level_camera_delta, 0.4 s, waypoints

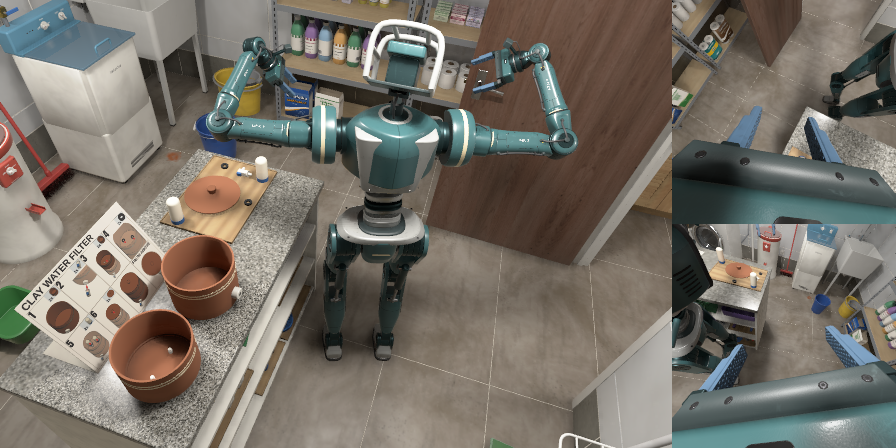R 532 799 1474, -79 55 26, 4 -38 92, 110. L -114 907 1527, 58 79 19, 0 23 -97, 61. Base. Camera 2116, 4 73 68, 100 -5 0

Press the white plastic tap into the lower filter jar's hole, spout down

R500500500 L412618487494513523500 B500500500
